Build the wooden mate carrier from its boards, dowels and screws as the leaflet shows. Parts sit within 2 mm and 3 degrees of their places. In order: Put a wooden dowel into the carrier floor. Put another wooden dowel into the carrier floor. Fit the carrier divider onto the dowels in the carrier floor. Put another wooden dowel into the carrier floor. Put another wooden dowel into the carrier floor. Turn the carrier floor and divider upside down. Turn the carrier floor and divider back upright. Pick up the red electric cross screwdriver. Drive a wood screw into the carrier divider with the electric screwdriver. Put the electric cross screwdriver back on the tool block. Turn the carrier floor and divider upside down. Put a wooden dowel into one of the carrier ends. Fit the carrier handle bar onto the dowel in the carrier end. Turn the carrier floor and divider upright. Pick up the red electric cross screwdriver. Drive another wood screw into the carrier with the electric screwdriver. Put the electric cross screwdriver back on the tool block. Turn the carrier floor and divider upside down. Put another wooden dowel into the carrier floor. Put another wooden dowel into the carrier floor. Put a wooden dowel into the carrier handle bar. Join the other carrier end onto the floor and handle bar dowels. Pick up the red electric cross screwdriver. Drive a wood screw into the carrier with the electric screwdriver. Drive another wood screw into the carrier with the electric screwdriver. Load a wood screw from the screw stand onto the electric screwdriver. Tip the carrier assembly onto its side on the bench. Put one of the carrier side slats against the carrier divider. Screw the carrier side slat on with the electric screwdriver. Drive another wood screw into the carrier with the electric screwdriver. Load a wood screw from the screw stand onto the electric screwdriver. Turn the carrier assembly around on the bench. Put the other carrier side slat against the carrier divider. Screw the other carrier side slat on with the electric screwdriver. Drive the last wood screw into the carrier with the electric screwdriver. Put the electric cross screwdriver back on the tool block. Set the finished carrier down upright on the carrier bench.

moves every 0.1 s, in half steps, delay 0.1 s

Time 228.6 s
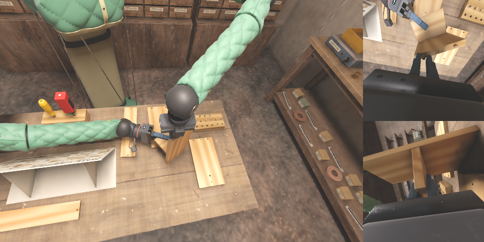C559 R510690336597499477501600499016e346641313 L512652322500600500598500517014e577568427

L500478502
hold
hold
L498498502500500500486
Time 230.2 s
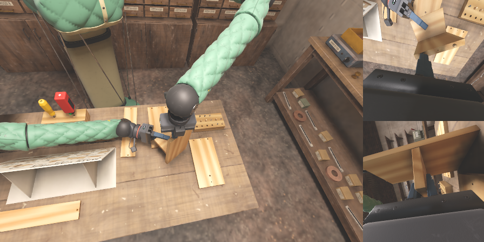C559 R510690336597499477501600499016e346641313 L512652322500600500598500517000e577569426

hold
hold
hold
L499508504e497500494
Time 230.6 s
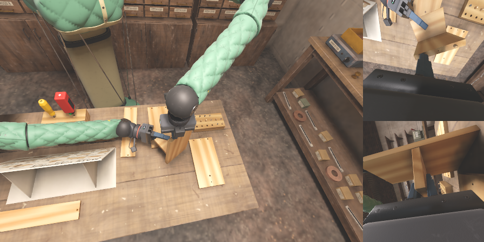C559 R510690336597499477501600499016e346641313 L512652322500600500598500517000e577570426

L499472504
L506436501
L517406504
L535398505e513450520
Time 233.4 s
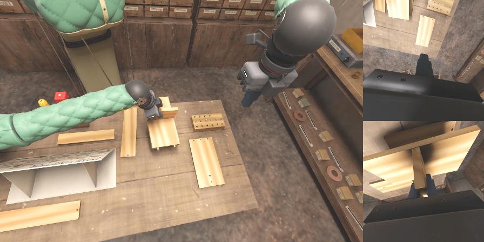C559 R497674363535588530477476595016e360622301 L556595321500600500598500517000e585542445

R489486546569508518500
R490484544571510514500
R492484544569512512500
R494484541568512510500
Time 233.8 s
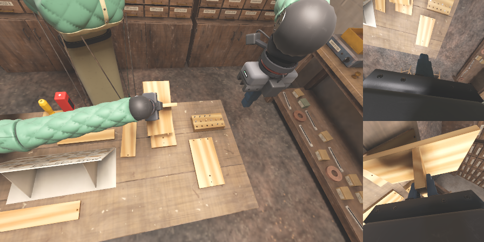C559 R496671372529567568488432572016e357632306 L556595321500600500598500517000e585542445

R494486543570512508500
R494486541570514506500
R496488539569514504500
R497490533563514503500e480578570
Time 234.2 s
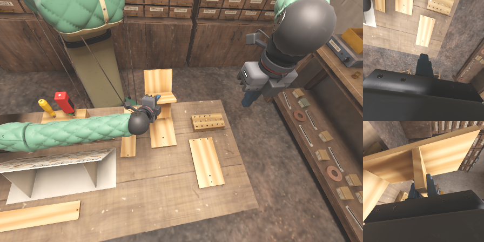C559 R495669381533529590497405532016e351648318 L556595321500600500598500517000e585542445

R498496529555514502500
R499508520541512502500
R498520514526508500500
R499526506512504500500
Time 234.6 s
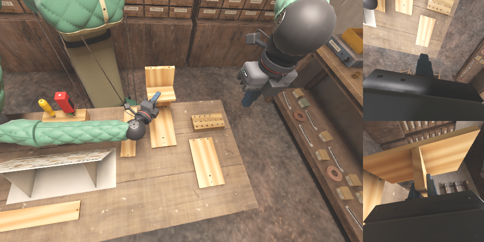C559 R495671385541502591499400502016e346660330 L556595321500600500598500517000e585542445

R499528504
R498516500502500500500
hold
hold
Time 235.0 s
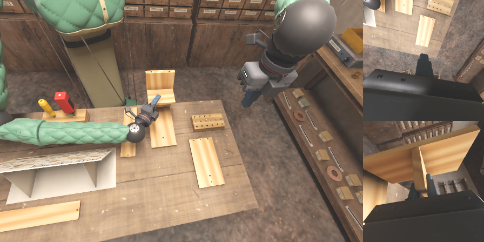C559 R495675385541500591500400500016e346662332 L556595321500600500598500517000e584542445

hold
R498496502
hold
L494496501
R498496500502500500500
hold
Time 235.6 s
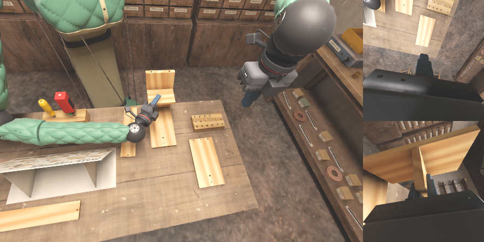C559 R495675385541500591500400501016e346662332 L555595321500600500598500517000e584542445

L496496501
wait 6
R496496501
hold
R496496501
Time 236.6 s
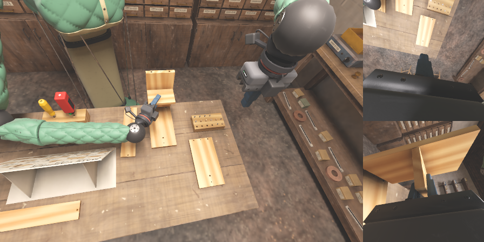C559 R495675385541500591500400500016e346662332 L555595321500600500598500517000e584542445

R496496501
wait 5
R498498500
R498502500504500499500
R498506500
R498506500
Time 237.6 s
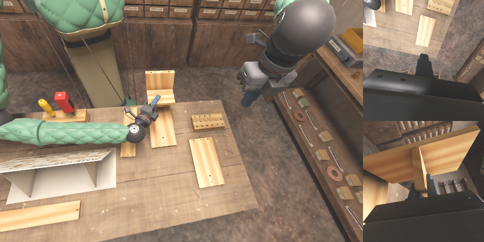C559 R495676385541499591500400499016e346662333 L555595321500600500598500517000e584542445

R498506500
R496510501
R496512501
R498510500e510500500
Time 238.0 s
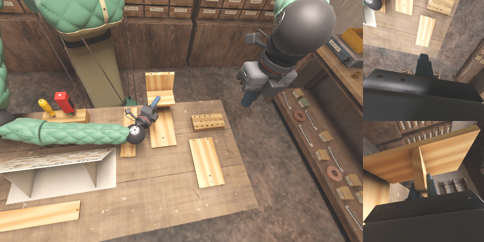C559 R495679385541499591500400499016e346663334 L555595321500600500598500517000e584542445

R498506502e512500498
hold
hold
hold
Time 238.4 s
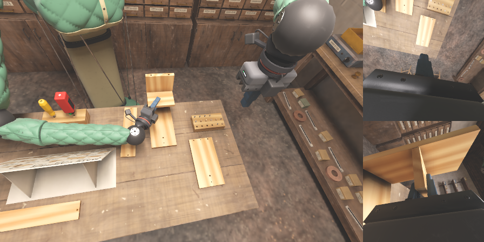C559 R495679385541498591500400498016e347663334 L555595321500600500598500517000e584542445

R497512505
R497520505
R497524505
R499528504
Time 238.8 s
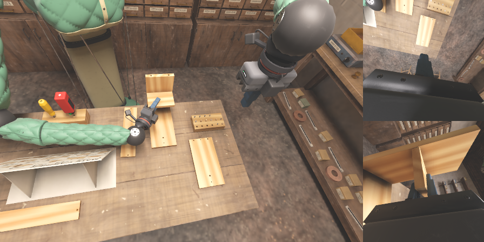C559 R495680385541498591500400498016e347663334 L555595321500600500598500517000e584542445

R499526504
R497526505
hold
hold
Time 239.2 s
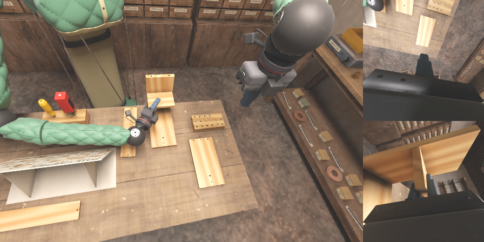C559 R495680384541498591500400497016e347664335 L555595321500600500598500517000e584542444

hold
hold
R497510505
R497496505 L496498503
R497494505 L485502506500502500500
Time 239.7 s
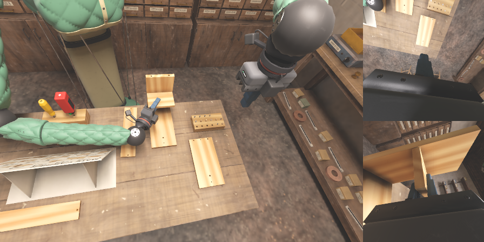C559 R495680385541499591500400499016e347663334 L555595321500600500598500517000e584543444

L465506511500506500540
L437516522500518500540e496506486
L413524527498532500540
L400528531498544500540
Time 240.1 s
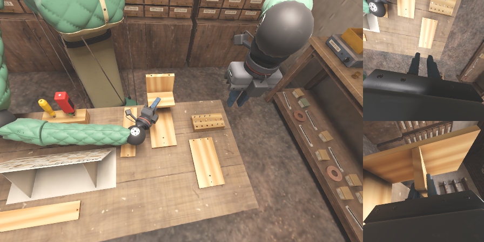C559 R495680385541500591500400500016e346663334 L544599324500600500600500506040e584543445

L393530530500554500526
L393530530500558500500
L395532530500560500500e489518467
L399530529500558500500e486514464
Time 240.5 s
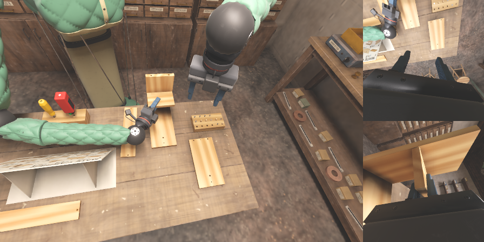C559 R495680385541499591500400500016e347663334 L523606331500600500594500466066e584547442

L397528530500558500500e486518462
L396528532500558500500e484522458
R498496500504502499500 L394528532500560500500e481522454
L396528532500560502500e479520453
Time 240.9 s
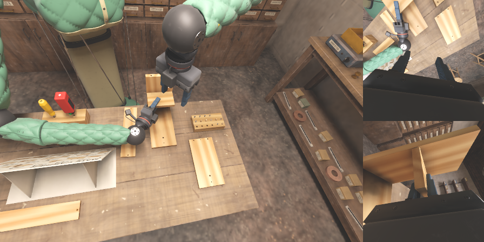C559 R495680385541499591500400499016e347663334 L502612336501600499572499430066e581549435

L395528530500558502500e476522449
L398528532500558500500
L398528532500558500500
L398528532500558500500
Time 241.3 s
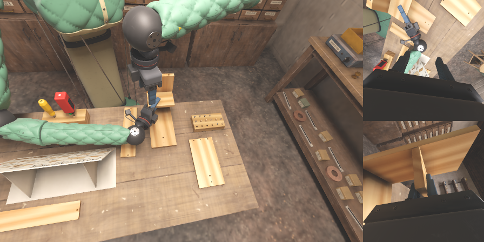C559 R495680385541499591500400499016e346664334 L482618342500600499537499407066e576552425

R498496502 L396530532500558500500
L398528532500556500500
L398528532500556500500e456522436
Re510496499 L394530534500558500500e449520433
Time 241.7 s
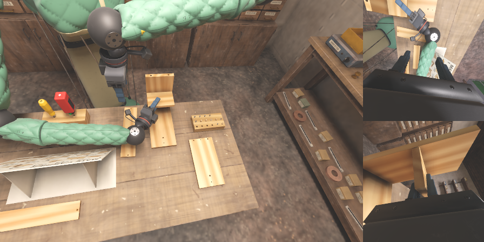C559 R495680385541499591500400499016e346664334 L460625348500600499497499400066e568556411

L396532532500558500500e447524431
L398530532500556500500e444522434
L398534534500558500500
L400532531500556500500
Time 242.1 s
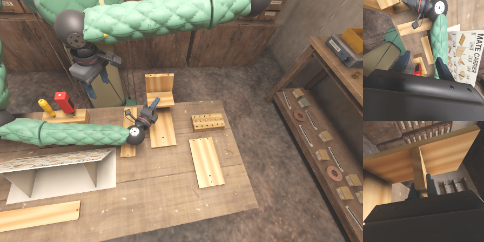C559 R494680385542499591500400499016e346663333 L439632354501600499456500410066e555560396

L400532531500556502500
L400536533500556502500
L400538533500558500500
L400540533498558500500
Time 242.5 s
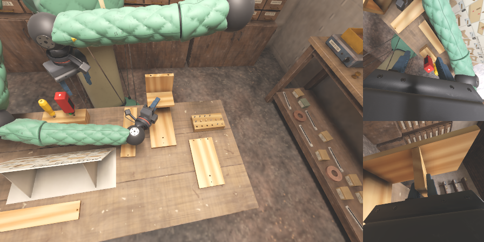C559 R494680385542499591500400499016e347663333 L418640360500600500424500435066e539565382

L402542531498556500500
L408546532500554500500
L415548529500550500500
L433554524500542502500
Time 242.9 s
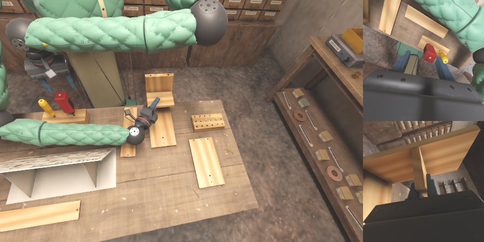C559 R494680385541499591499400499016e347663333 L399649366501600500405500468066e521571371

L450554518498532502500e455526481
L475546512498516500500e476522491
L493532505
L499518504500500500500
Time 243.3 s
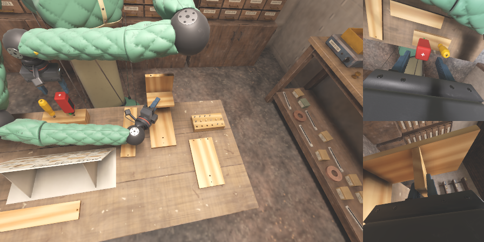C559 R494680385542499591500400499016e347663333 L392659368500600499402500483066e513576368

hold
L501498504
hold
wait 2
L503498504
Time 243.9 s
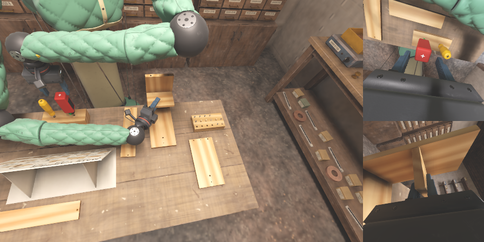C559 R494680385542499591500400499016e347663334 L392660368500600499402500483066e513576368

R503496504 L505498503
hold
R503496504
hold
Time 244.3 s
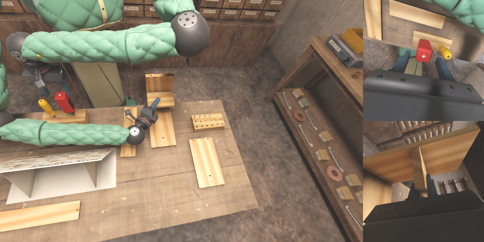C559 R495680385542499591500400499016e347663333 L392660368500600499402500482066e514576368

hold
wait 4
L501528504
L499558506
L499576506
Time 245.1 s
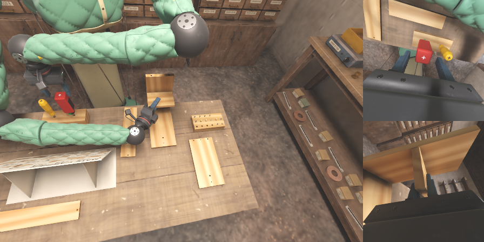C559 R495680385542499591500400499016e347663333 L392666368500600499402500483066e513580368

L499572504
L501574504502500500500
L499568504
L501544504
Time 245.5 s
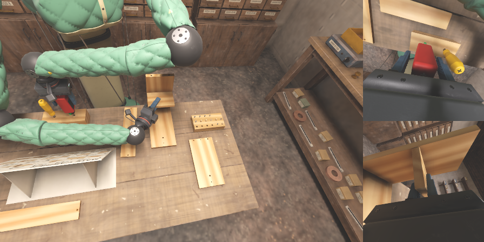C559 R495680385542499591500400499016e347663333 L392682368500600500402500482066e511589369

hold
hold
hold
L498496502500498500460
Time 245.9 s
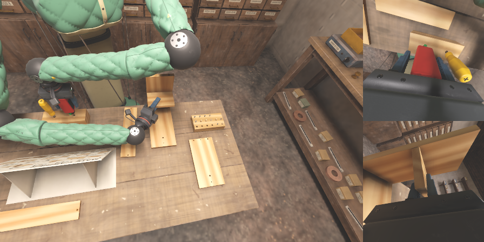C559 R495680385542499591500400499016e347663333 L392684369500600500402500483066e511590370

L498498502500498500460
L500498502500500500460
L501498504498500500460
L501498504498500500490
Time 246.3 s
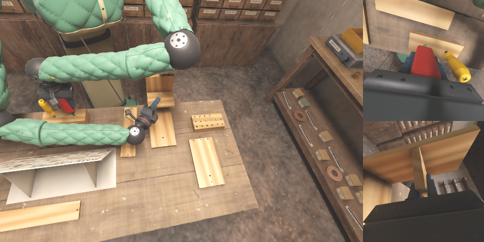C559 R495680385542499591500400499016e347663333 L392684368500600500402500482042e511591370

L500498502500500500490
L500488502500500500490
L500472502
L501454504
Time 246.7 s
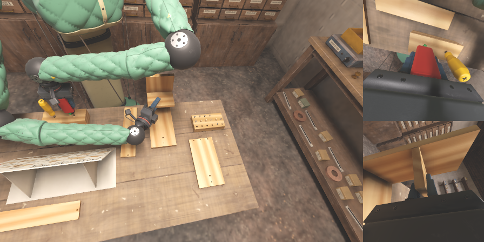C559 R495680385542499591500400499016e347663334 L392682368500600500402500482042e511589370

L501438504
L501430504
L500428502
L503428504
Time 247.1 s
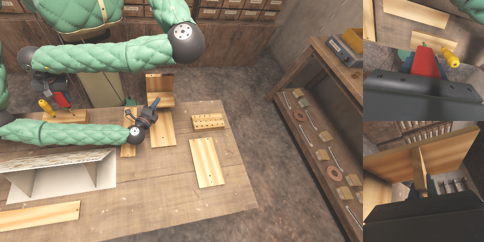C559 R495680385542499591500400499016e347663333 L392669368500600500402500482042e513582369

L503422504
L523416505
L554414510
L589418513500498500500
